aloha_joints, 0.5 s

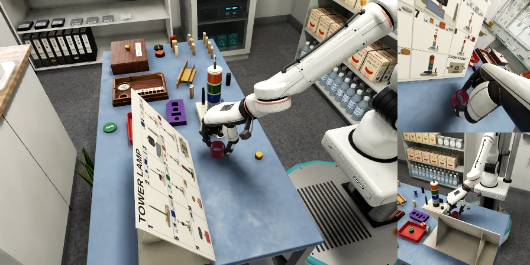R joints 2 9 119 -62 39 75, 611 -102 43, 1 -2 -100, 68 -73 2, 27, tips 21 33 176, 22 99 178, 9 64 89, -14 61 80, -31 59 72. Torso joints 355. Base. Camera 806 457 710, -16 -68 -71, -97 25 -2
[0.037, 0.164, 2.083, -1.081, 0.679, 1.302, 0.20, 0.021, 0.033, 0.176, 0.022, 0.099, 0.178, 0.009, 0.064, 0.089, -0.014, 0.061, 0.080, -0.031, 0.059, 0.072, 0.355, 0.000, 0.000, 0.000]

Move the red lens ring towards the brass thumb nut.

[0.037, 0.172, 2.091, -1.094, 0.667, 1.324, 0.09, 0.023, 0.042, 0.174, 0.023, 0.090, 0.176, 0.009, 0.064, 0.089, -0.014, 0.061, 0.079, -0.030, 0.059, 0.072, 0.355, 0.000, 0.000, 0.000]
